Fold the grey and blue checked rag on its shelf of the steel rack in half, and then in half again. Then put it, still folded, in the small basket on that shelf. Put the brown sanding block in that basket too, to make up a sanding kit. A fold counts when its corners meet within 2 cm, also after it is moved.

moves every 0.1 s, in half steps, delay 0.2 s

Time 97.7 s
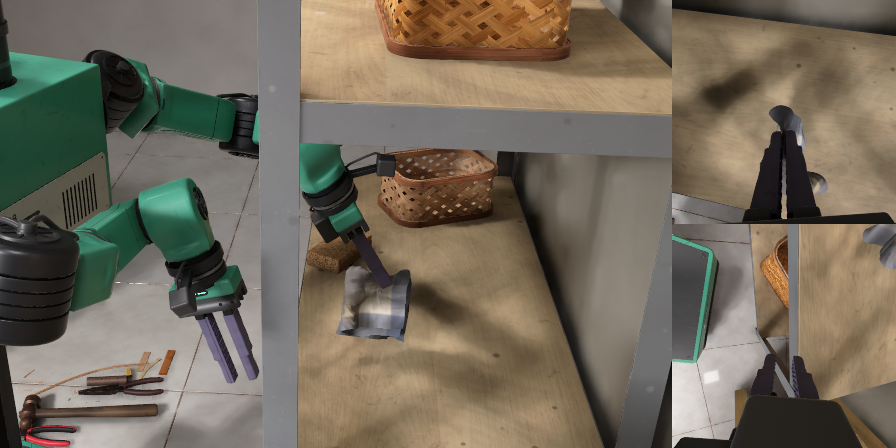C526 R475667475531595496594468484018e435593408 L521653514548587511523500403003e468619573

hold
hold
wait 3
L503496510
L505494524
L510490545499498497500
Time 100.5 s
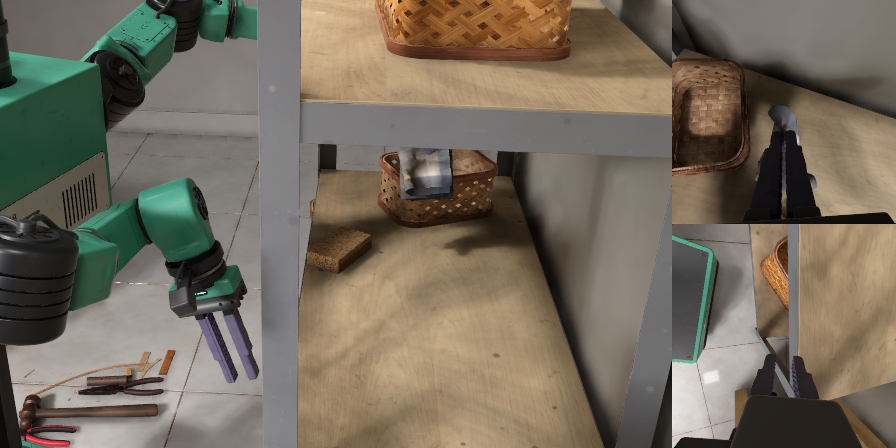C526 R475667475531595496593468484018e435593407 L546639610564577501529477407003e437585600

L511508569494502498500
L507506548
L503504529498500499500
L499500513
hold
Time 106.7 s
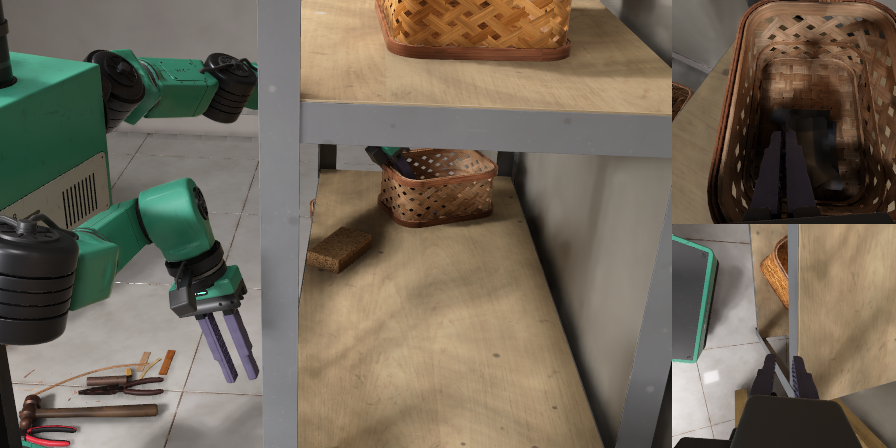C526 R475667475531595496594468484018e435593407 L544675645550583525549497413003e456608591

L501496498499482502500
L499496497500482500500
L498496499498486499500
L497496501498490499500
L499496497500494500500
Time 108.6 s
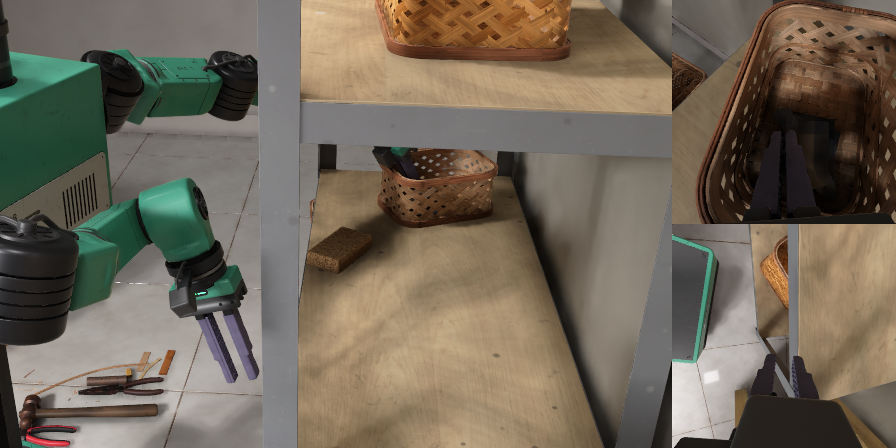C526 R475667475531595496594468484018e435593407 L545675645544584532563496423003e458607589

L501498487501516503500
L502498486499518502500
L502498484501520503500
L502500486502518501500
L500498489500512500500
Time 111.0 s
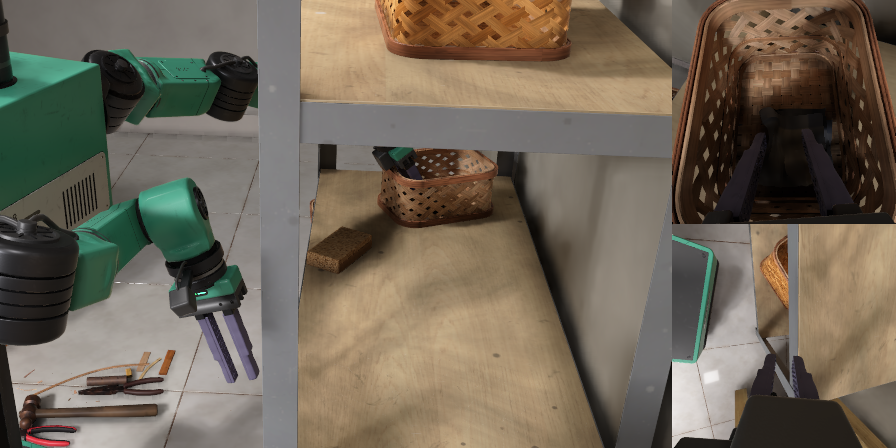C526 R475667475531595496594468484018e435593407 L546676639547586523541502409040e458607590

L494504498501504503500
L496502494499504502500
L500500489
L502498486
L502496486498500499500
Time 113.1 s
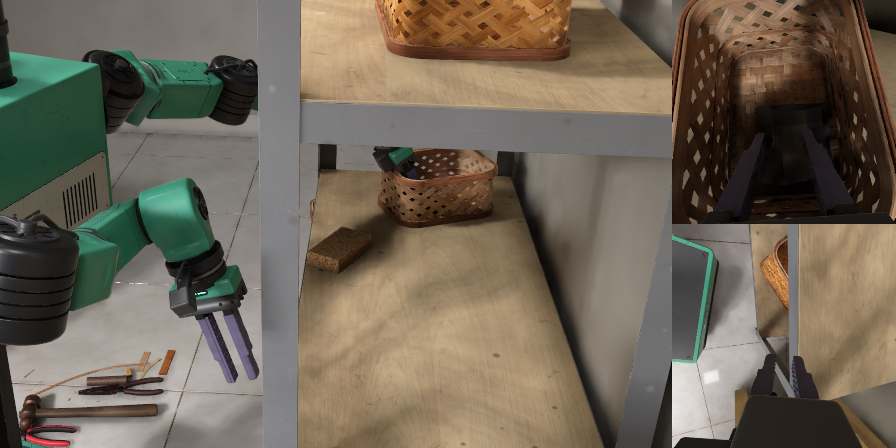C526 R475667475531595496594468484018e435593407 L546677638545587521538503407040e459608588

L497478507
L497476503501500498500
L497480501
hold
hold
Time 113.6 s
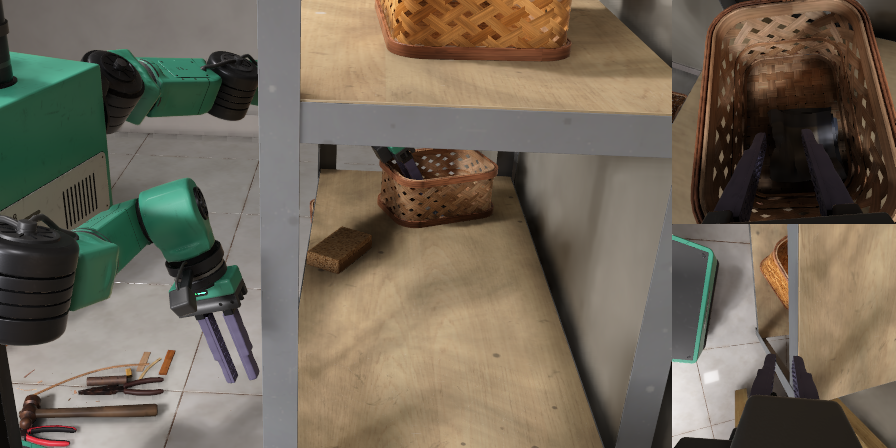C526 R475667475531595496593468484018e435593407 L546672641546586522538503408040e458606590

hold
L497488497
L495476496501500498500
L491458494500500496500
L491444490
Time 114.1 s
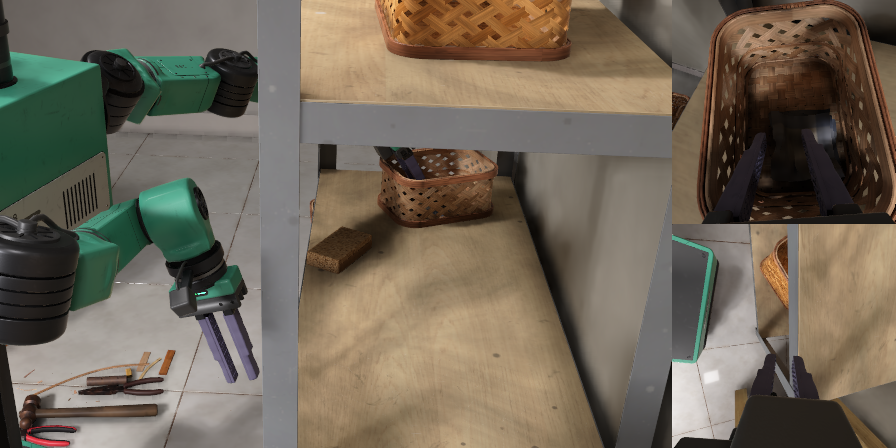C526 R475667475531595496594468484018e435593407 L546670640547586522538503408040e456604591

L488432487499500497500
L486428481498498495540
L478436469497492497500
L466452456498488499500
L457468442497482501500e447474519
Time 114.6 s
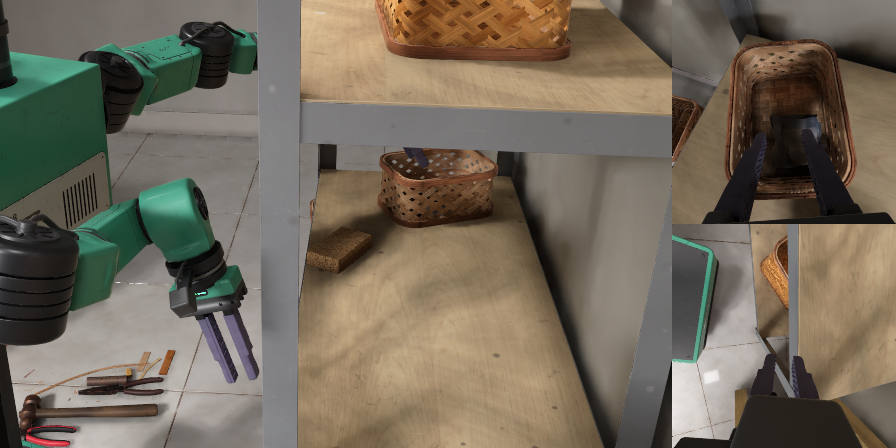C526 R475667475531595496594468484018e435593407 L542654636549584523541501409070e445594598

L446482431497476503500
L442492425497472503500
L441498422499470504500
L442504420499470502500
L445514424499472502500
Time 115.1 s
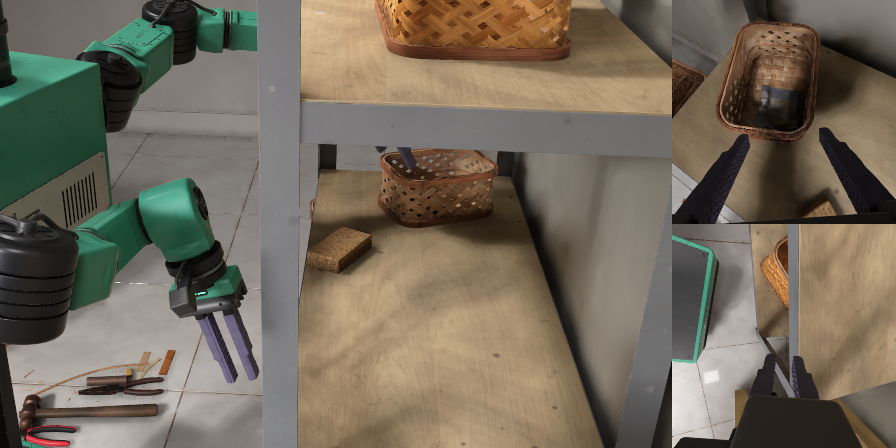C526 R475667475531595496594468484018e435593408 L529649617542585532560500420080e432587602

L447526429499474502500
L448536431499474502500
L450544432499476502500
L451544435500476500500
L454540443503478499500
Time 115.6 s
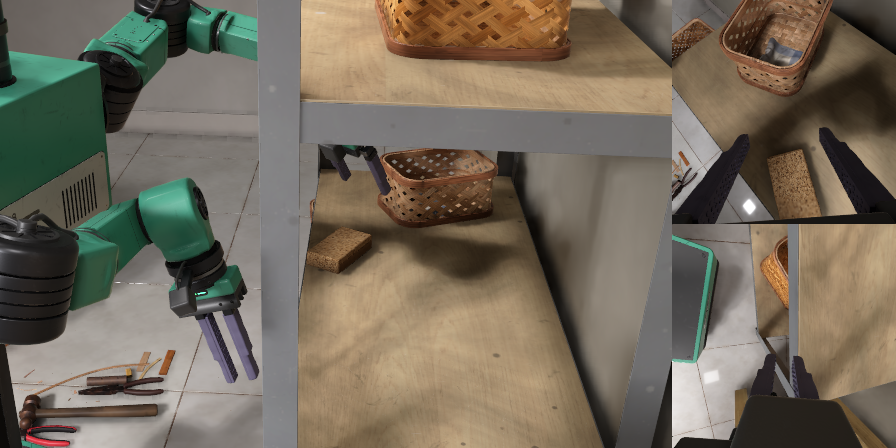C526 R475667475531595496594468484018e435593408 L515657598533585542578500437080e432586602

L461534452503482499500
L473524465500488500500
L483514478500492500500
L491506490
hold
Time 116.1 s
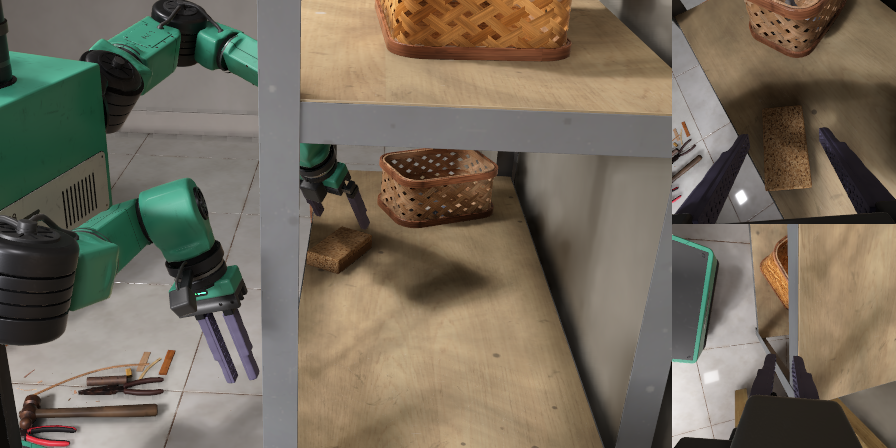C526 R475667475531595496594468484018e435593408 L506665586528583548586500450080e438589601

L498498499
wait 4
L500498500
hold
hold
hold
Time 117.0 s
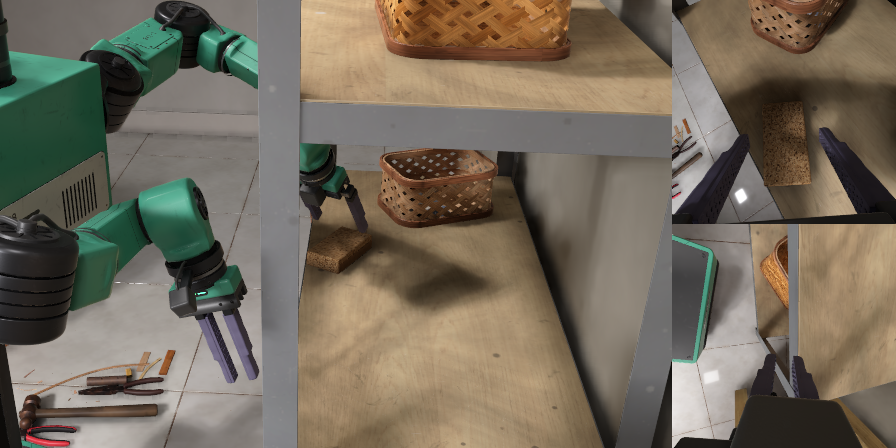C526 R475667475531595496594468484018e435593408 L506666586527584548587500450080e438589601

L498506499
L497514501
L499526502
L499534502499502502500
L500538500
L498538499
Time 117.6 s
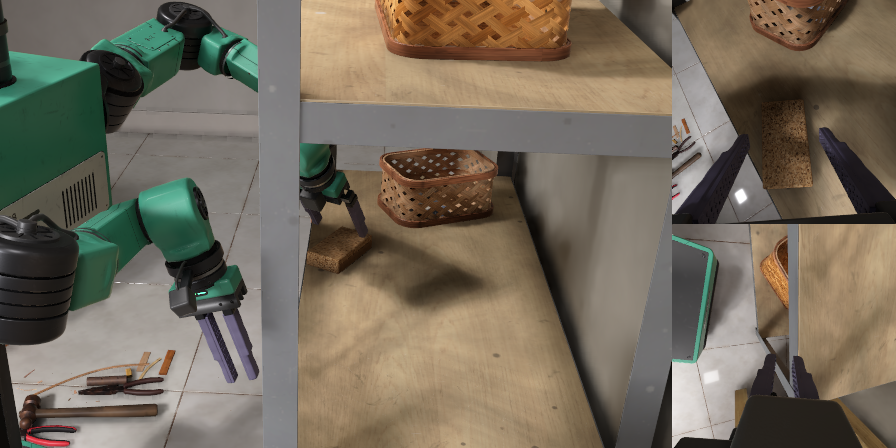C526 R475667475531595496593468484018e435593408 L506670586527584548586500450080e440590600

L498532499
L498522499500500500460
L498510499500502500460
L498502499500500500460
L498500499500500500460
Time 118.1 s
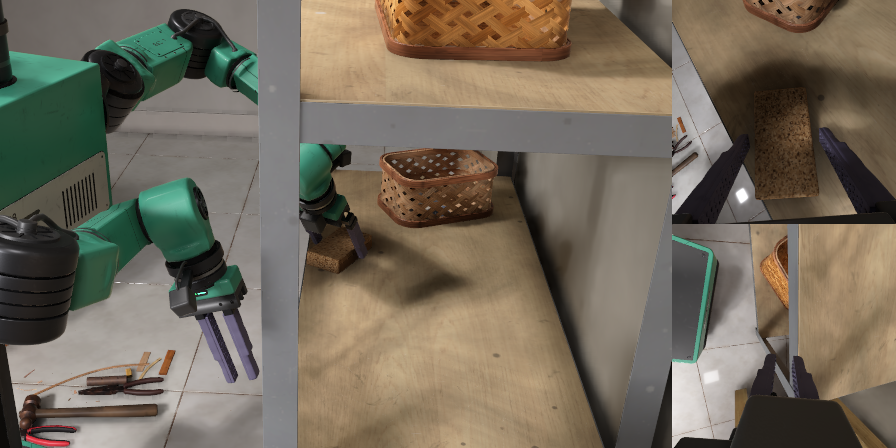C526 R475667475531595496594468484018e435593408 L506679587527584547586501449080e443593599

L498500499500500500490
L498500499500500500490
L498500499500500500490
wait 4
L497492501
L497482501500502500500
L500464500498504499500
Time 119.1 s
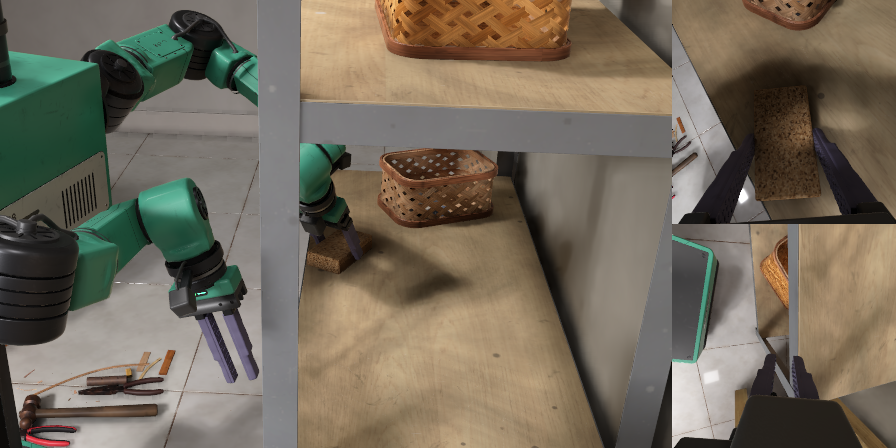C526 R475667475531595496594468484018e435593408 L506679587527584547586501449063e442593599

L502450501498506499500
L507440509500508500500e470488510
L513434520499510502500e469488507
L525432534499512502500
L533434541500512500500
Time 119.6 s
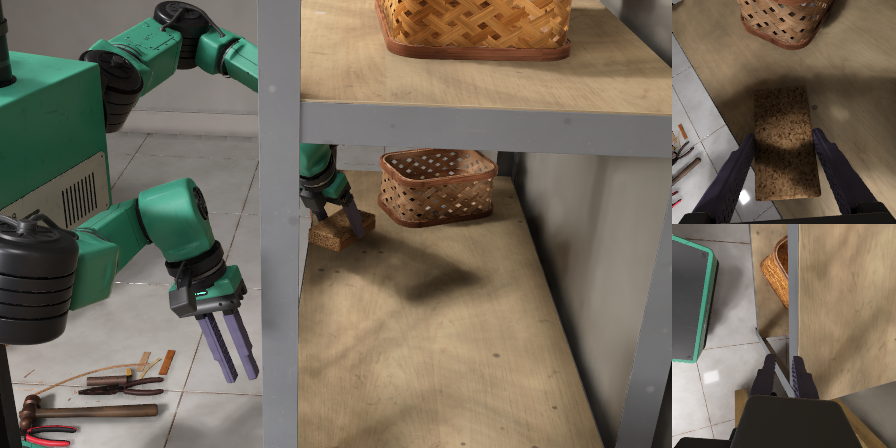C526 R475667475531595496594468484018e435593408 L508665589530585544582501443063e435589601

L539438548498514499500
L543444554498516499500
L548458558500518500500
L549472561501520498500
L552484564501524498500
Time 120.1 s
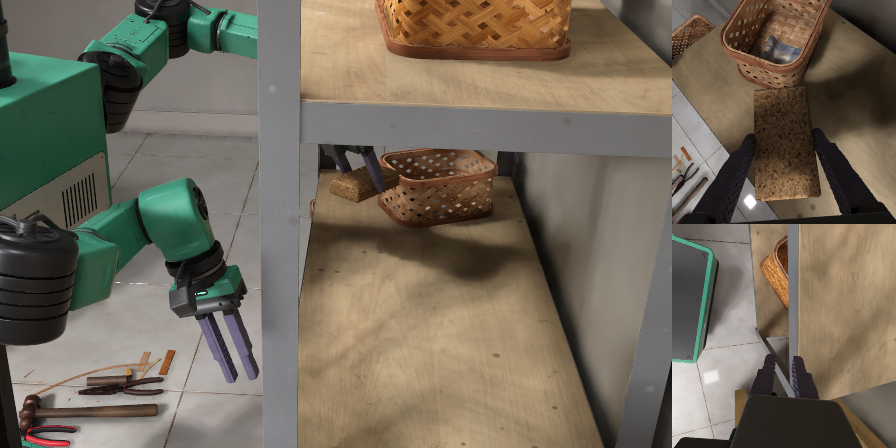C526 R475667475531595496593468484018e435593408 L519650603534586538573501432063e431586602

L554492565501526498500
L555498567501526498500
L555500567501526496500
L555500567501524496500
L554498565501524496500
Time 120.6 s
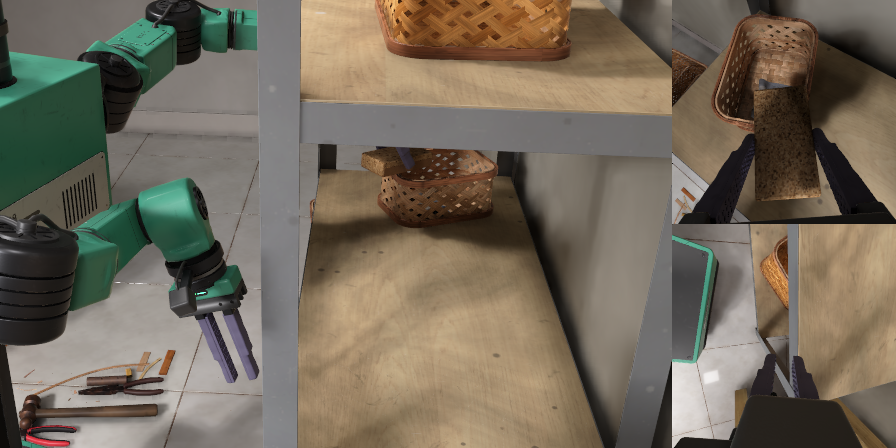C526 R475667475531595496593468484018e435593407 L535649622543586529556500417063e437589601

L548498558502522494500
L542498551502520494500
L531498536503514497500
L518498520503508497500
L506498507
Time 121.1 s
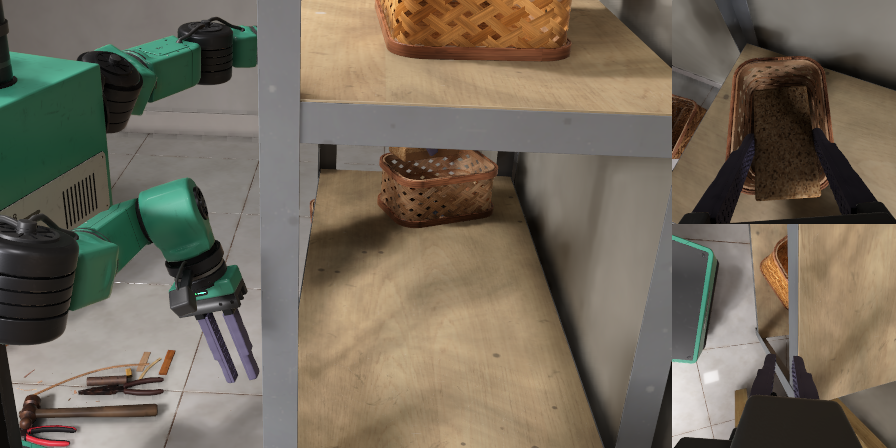C526 R475667475531595496593468484018e435593407 L547649637550584520539499408063e451596596

hold
hold
L498498499
hold
L499504497
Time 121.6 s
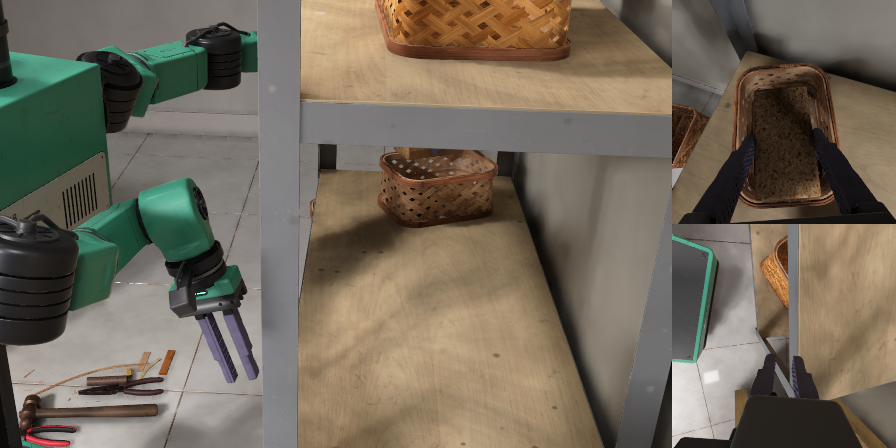C526 R475667475531595496593468484018e435593407 L548649638551584520538500407063e452597595

L497514497
L496528499502500501500
L496542499
L499554497
L499560497
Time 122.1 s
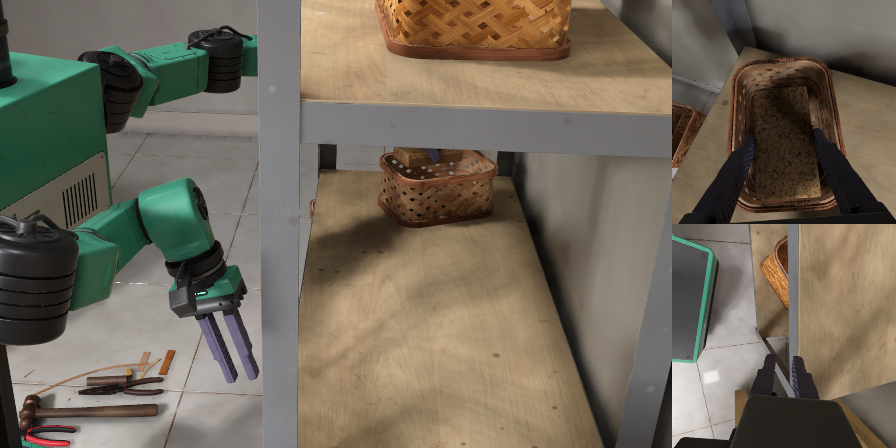C526 R475667475531595496594468484018e435593407 L548655638550584521538500407063e453599594

L496558499500500500500
L496552499
L496540499
L498530499
L498522499
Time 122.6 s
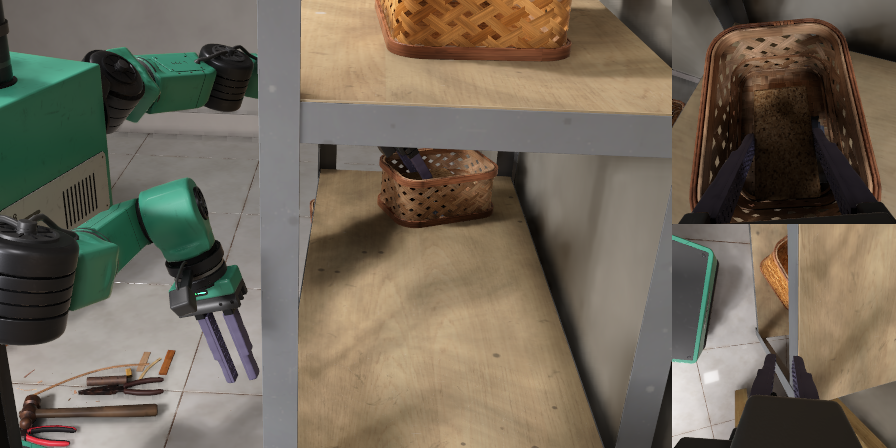C526 R475667475531595496594468484018e435593407 L548671638550584521538500407063e456605592

L496516499
L496508499
L499504497
L499500497
hold
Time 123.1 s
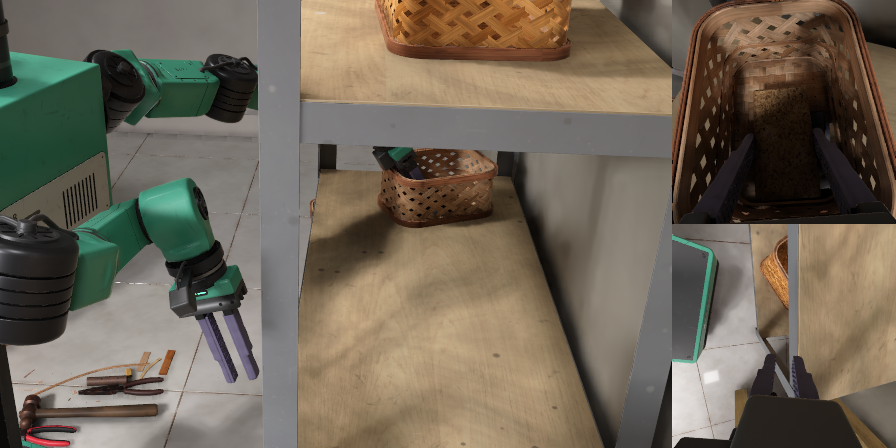C526 R475667475531595496593468484018e435593407 L548676638550584521538500407063e457608590

hold
hold
hold
L496496499500500500510
hold
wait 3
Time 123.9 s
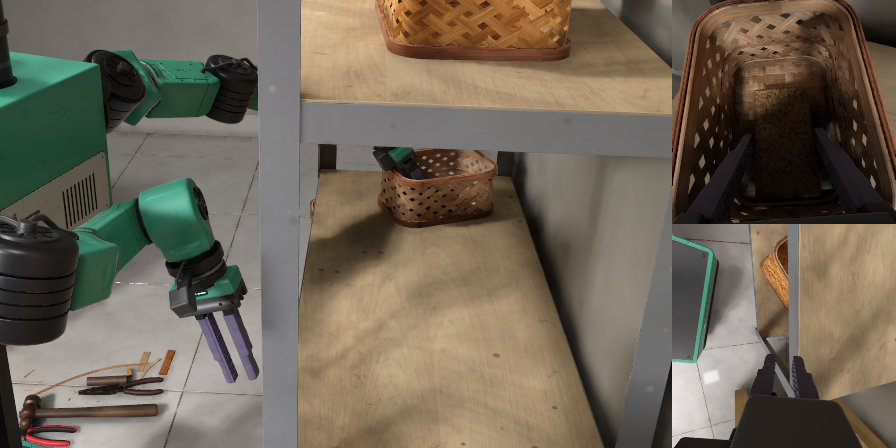C526 R475667475531595496594468484018e435593407 L548676638550584521538500407073e457608590

hold
hold
L498494499
L496484499
L495474496
L491462494
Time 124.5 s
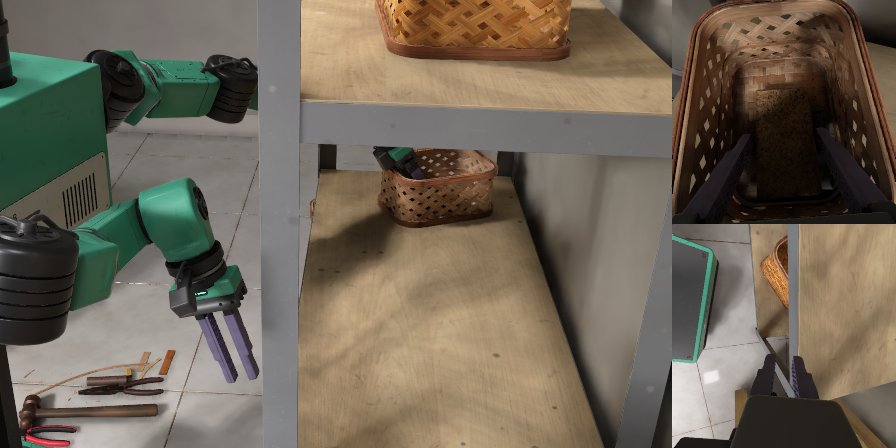C526 R475667475531595496594468484018e435593407 L548674638550584521538500407073e457607590

L487448495
L485436494
L483430493
L479430489
L471432482
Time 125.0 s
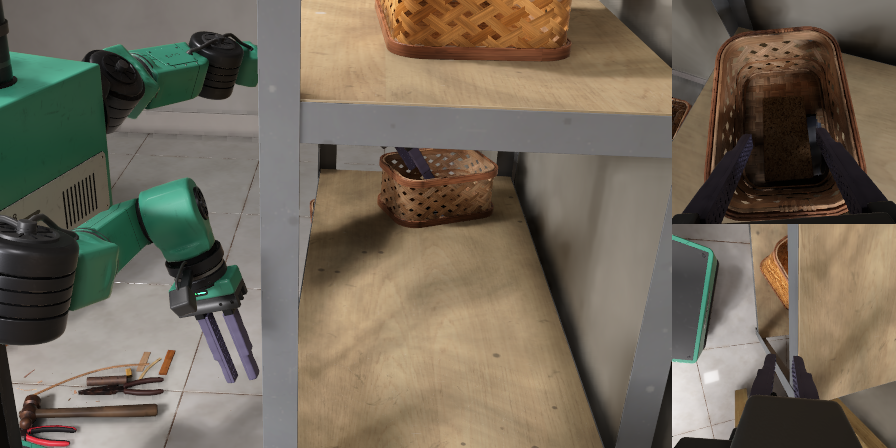C526 R475667475531595496594468484018e435593407 L545660637550584521538501407073e449598596

L464442477500502500507
L463454474e455474516
L467468476
L475482481
L486492488
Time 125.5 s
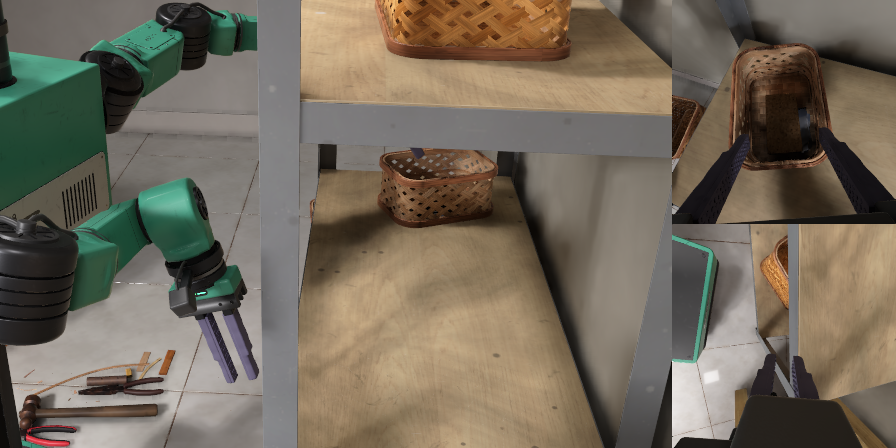C526 R475667475531595496594468484018e435593407 L537646631551584521537501407080e437589601

L494496493
hold
hold
R498498499501502498540 L491498494
R498500499501502498540 L481496488
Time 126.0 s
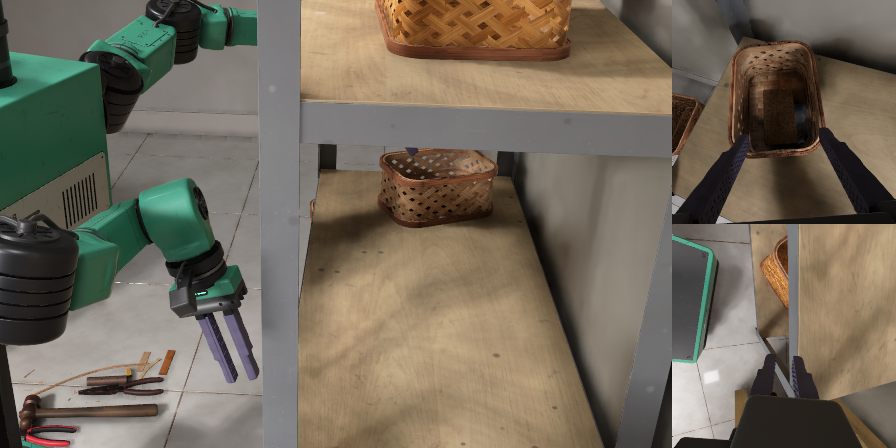C526 R475667475531595496594468484018e435593408 L535646630550584521537501407080e435588601

R498500499500500500540 L468496478
R498498499500500500529 L457498468
L452498463
L454498464
L466498473
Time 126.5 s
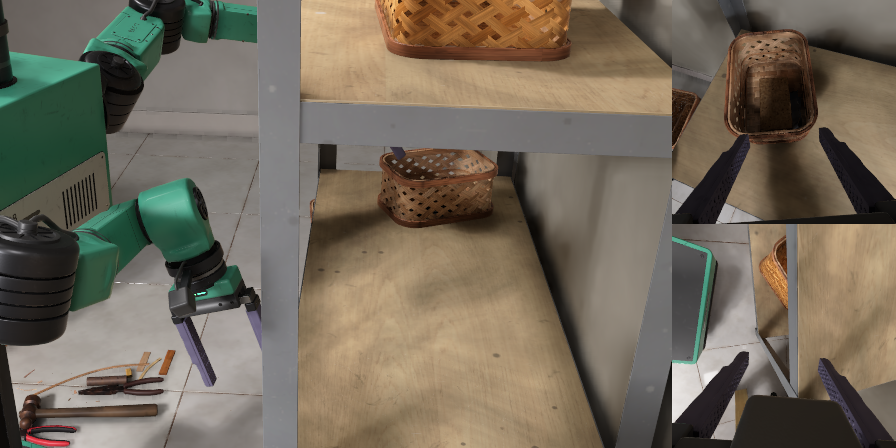C526 R475667475532595496593468483080e435594408 L526646623551584521537501407080e425582602

L477498482
L489498491
hold
L498498499
hold
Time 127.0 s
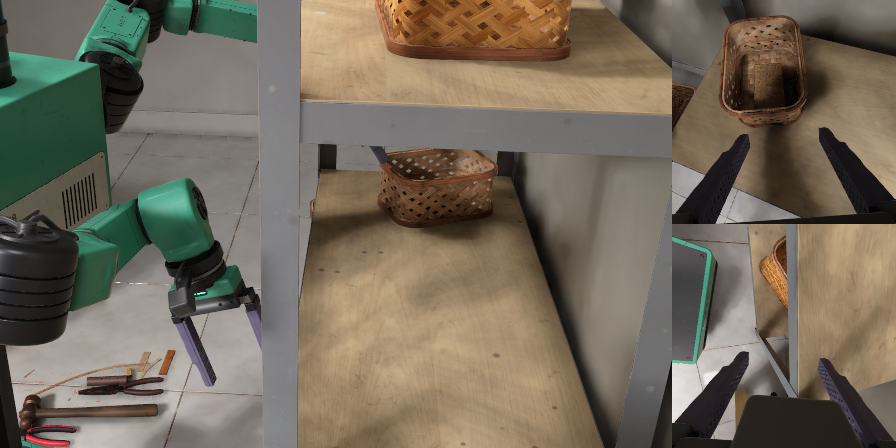C526 R475667475532595496593468483080e435594408 L521646619550584521537501407080e421579602

hold
hold
hold
hold
hold
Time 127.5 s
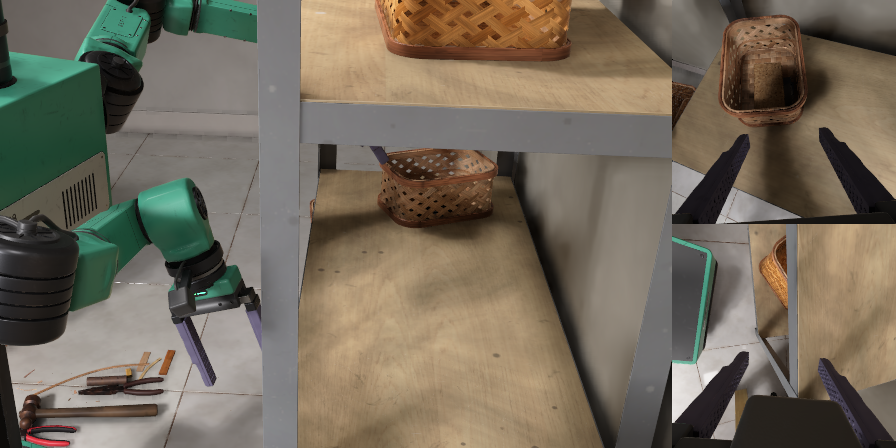C526 R475667475532595496593468483080e435594408 L521646619550584520537501407080e421579602

hold
hold
hold
hold
hold
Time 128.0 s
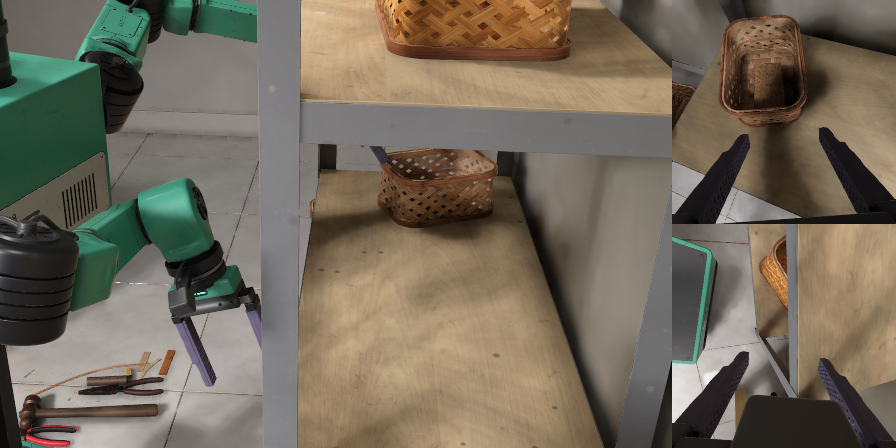C526 R475667475532595496593468483080e435594408 L521646619550584520537501407080e421579602

done
